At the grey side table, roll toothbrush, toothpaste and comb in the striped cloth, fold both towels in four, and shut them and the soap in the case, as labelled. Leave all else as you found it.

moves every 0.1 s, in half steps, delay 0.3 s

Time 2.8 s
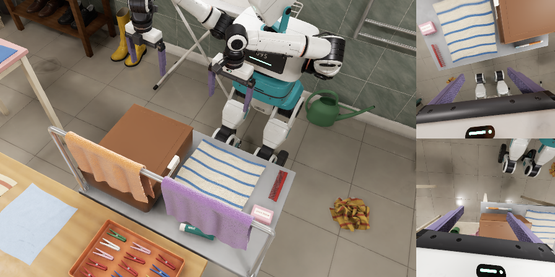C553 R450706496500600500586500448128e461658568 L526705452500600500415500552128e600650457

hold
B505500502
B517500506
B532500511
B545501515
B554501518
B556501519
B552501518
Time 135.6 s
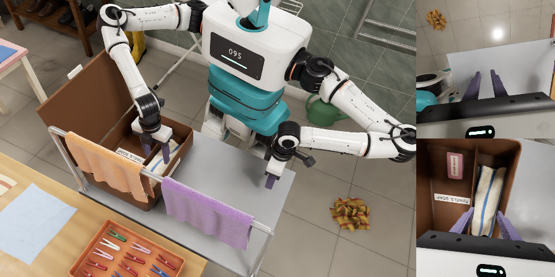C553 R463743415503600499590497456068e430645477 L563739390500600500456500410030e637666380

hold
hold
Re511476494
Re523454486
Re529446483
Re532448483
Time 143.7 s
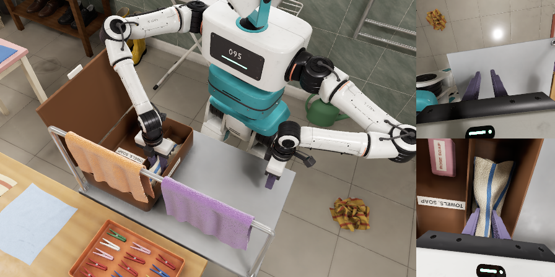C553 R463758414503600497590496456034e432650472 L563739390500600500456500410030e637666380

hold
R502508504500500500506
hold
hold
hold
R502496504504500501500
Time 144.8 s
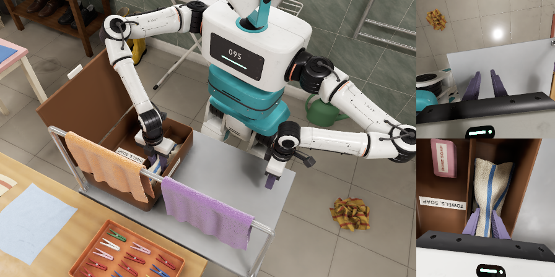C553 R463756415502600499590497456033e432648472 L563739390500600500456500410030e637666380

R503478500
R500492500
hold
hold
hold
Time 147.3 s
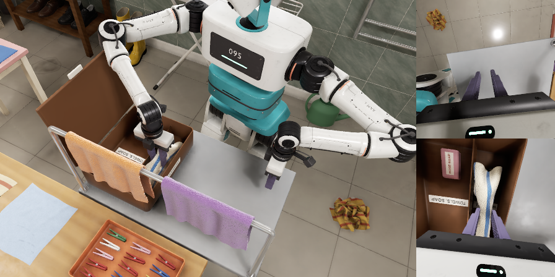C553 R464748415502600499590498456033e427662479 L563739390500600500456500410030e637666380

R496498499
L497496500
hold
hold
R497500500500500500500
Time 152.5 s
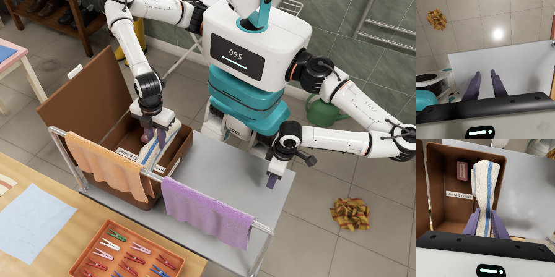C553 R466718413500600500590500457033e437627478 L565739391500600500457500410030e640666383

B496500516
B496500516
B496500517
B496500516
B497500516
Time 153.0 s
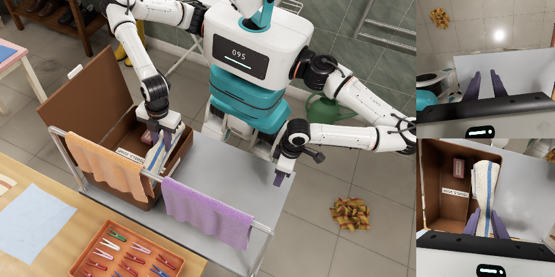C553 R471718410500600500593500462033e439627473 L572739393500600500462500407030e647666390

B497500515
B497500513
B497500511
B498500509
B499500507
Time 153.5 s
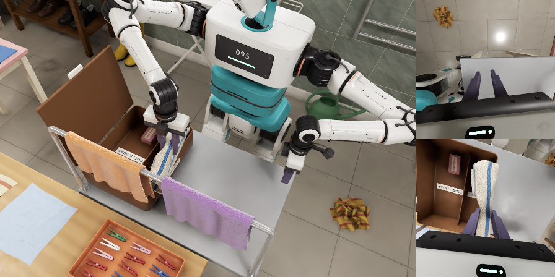C553 R477718407500600500595500468033e441627468 L578739396500600500468500405030e654666397

B499500504
hold
B499500503
B498500507
B498500511
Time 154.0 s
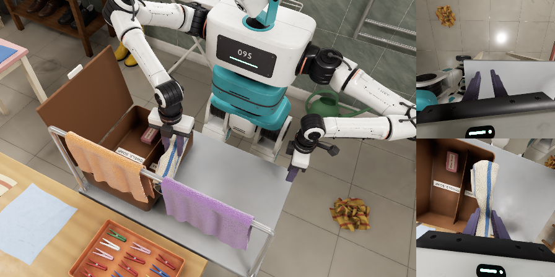C553 R480718406500600500596500470033e442627466 L581739398500600500471500404030e656666400

B497500513
B497500513
B497500512
B498500508
hold
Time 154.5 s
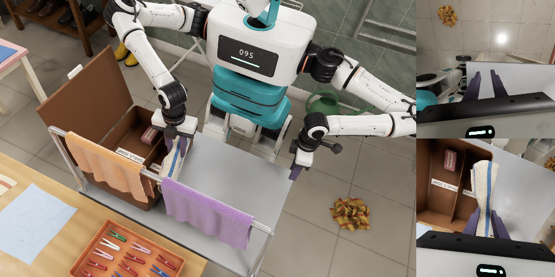C553 R483718404500600500596500474033e444627463 L585739400500600500474500403030e661666405

hold
hold
hold
hold
hold
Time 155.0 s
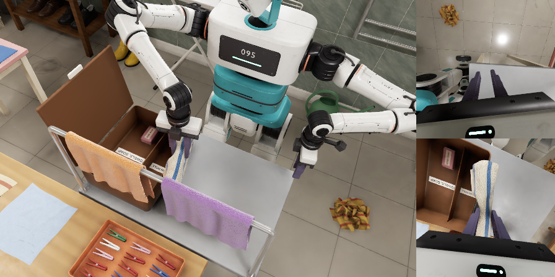C553 R485718404500600500597500475033e444627462 L587739401500600500476500403030e662666407

hold
hold
R514500502500516500500
R529500504500530500500
R536498505500536500500
R536498505500536500500
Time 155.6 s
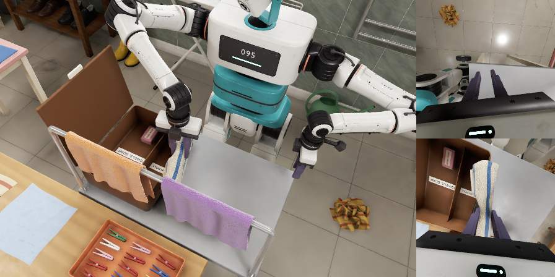C553 R486718404500600500597500474033e445627461 L587739401500600500476500403030e662666407

R534500504500536500500
R534500504500536500500
R534500504499536499500e526482491
R534500504499536499500e529482491
R533500505501536499500e528484490
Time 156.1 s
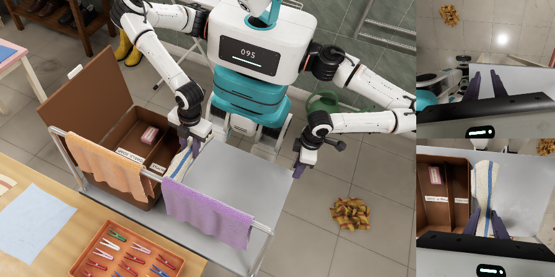C553 R495718405500600500582500443033e451623458 L587739401500600500476500403030e662666407

R534498504500534500500e528486490
R534498504500536500500e529488491
R533500505500534500500
R520500502500520500500
hold
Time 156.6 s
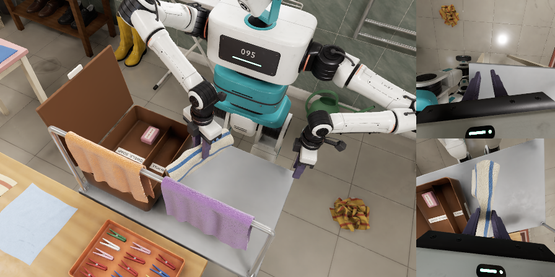C553 R504718406500600500559500419033e459619456 L587739401500600500476500403030e662666407

hold
hold
hold
R510502504500516500500 L501498499501504501500
R519504506500530500500 L500498497500506503500
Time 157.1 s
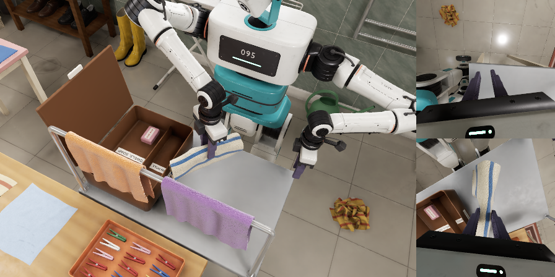C553 R508718406500600500548500413033e461618455 L587739401500600500476500403030e662666407

R522504506500534500500 L498498496502508504500
R522506506500536500500 L498498496502508504500
R522506506499536499500 L497496495502508504500
R522506506499534499500 L498496496502508504500
R520506507500534500500e530486497 L500496497502508504500
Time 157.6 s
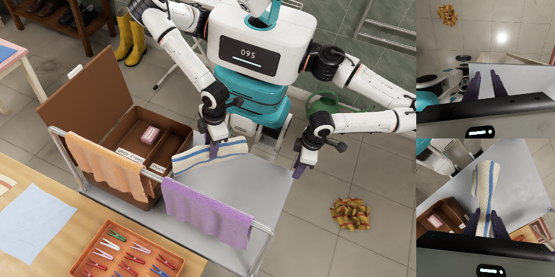C553 R512719407500600500529500404033e465616454 L587738401498600501471500404030e663666408

R522506506500534500500 L498496496500508503500
R522504506500534500500 L498498496500508503500
R520504505500534500500 L498498496502508504500
R522506506500536500500 L498496496502508504500
R522506506500536500500 L500496497502508504500
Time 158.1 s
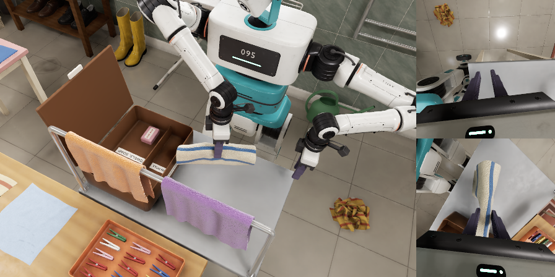C553 R518721409500600500497500400033e472613453 L587737399495600502464500407030e664665410

R520506507500534500500 L500498497502508504500
R519510506499532499500 L500498497500506503500
R513534506500522500500 L499498499501504501500
R507560507
R506574505500502500500e504542466
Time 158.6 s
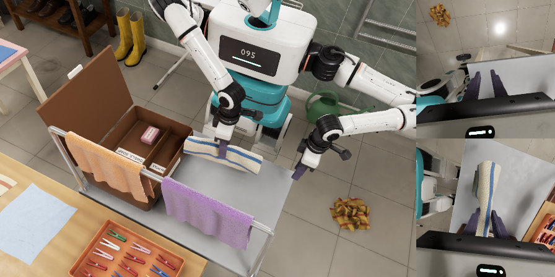C553 R523723411500600500464500407033e480611453 L586737398491600504457500410030e666665412

R506574508499502499500e488554462
R506572508499504499500e485558465
R505568507e488560468
R501554501e487554475
R498538496e483544483
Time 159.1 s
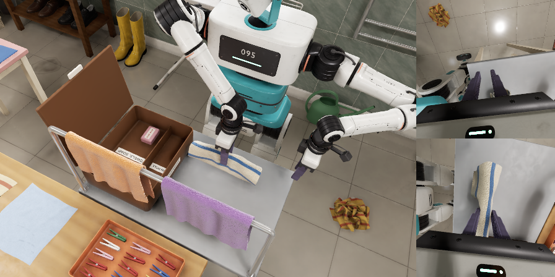C553 R525740412500600500457500410033e480623444 L586736398491599505456500410030e666664412

R495528493e479542487
R497526492e481540488
R497526492e487536491
R497524492e491532492
R497526495e493530493
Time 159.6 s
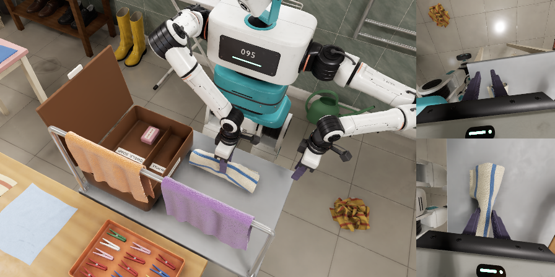C553 R525752412500600500456500410033e476636439 L586737398491599505456500410030e666664412

R497522495e493530493
R497514495e496518496
hold
hold
R499506501500500500506
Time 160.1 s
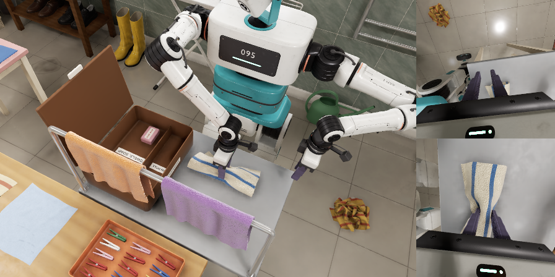C553 R525758410500600500456500410033e473643437 L586736398491599505456500410030e666664412

hold
hold
hold
hold
hold
hold
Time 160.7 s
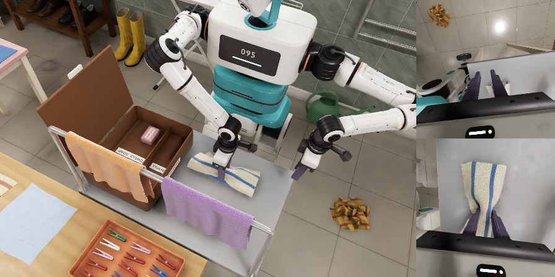C553 R524758410500600500456500410032e473643437 L586737398491599505456500410030e666665412

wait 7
R499498499500500500490
R499494499
R500496500
hold
hold
R500500500500500500510
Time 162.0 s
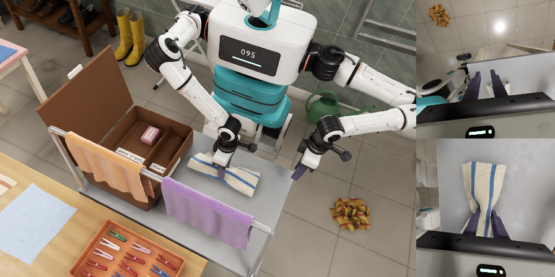C553 R524757410500600500456500410031e473643438 L586737398491599505456500410030e666665412

R500500500500500500508
hold
hold
R500500500500500500519
hold
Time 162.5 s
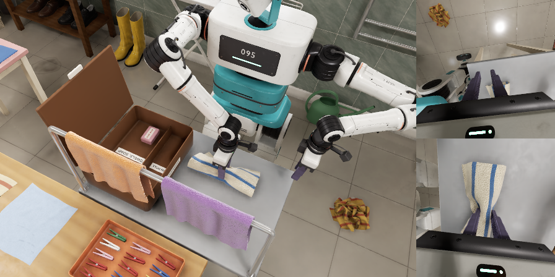C553 R524757410500600500456500410042e473642438 L586736398491599505456500410030e666665412

hold
hold
R499496501
R499480501
R497460503
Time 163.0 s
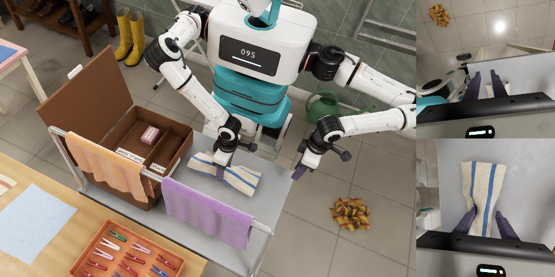C553 R524757410500600500456500410061e473642438 L586737398491599505456500410030e666665412

R499450504
R499452504
R500472503
R500492503
R500500500
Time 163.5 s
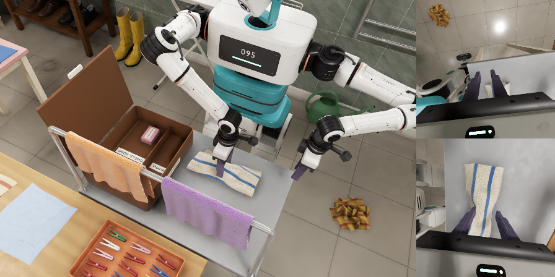C553 R524747411500600500456500410061e470636441 L586737398491599505456500410030e666665412

hold
hold
hold
hold
R484502526499500501492 L471512514496500499500
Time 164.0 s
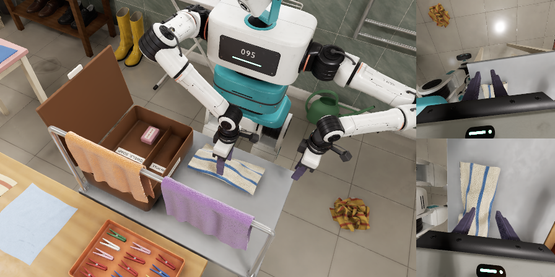C553 R524746411500600500456500410061e470636441 L586737398491599505456500410030e666665412

R469504550497500503485 L443522527494500497500
R461504559 L432524534494500495500
R462502560497502500477e479468524 L432524534494500495500
R465502560497500500500e483466525 L432526534494500495500
R465504560497500503492e483472522 L435526533493500496500
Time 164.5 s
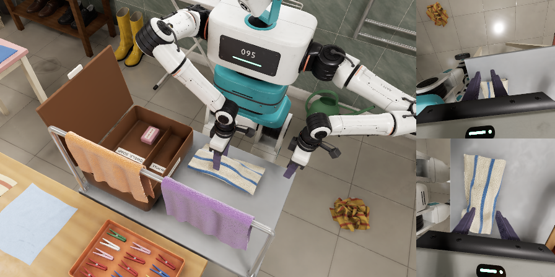C553 R519747419499600498456498410046e466632444 L577740403493600502456498410030e656669401

R462504560497500503500e483478522 L434526532493500496500
R465502554e484480521 L438524530496500496500e401528460
R478502534 L460514518
R494502513 L486504506499500501500
hold
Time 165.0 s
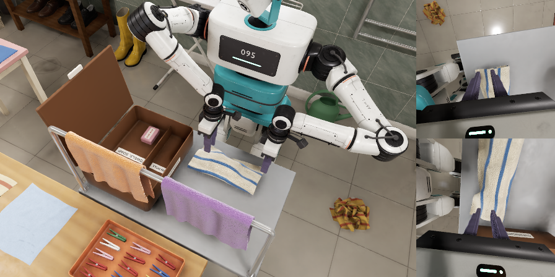C553 R509748435498600495456495410030e462624450 L559747412498600496456495410030e630679386

L503500500
R500502503 L500502500500500500500
R506516514499500501500 L503516511
R514532526496500502500 L508532524497500500500
R519540530495500503500 L510538528495500503500
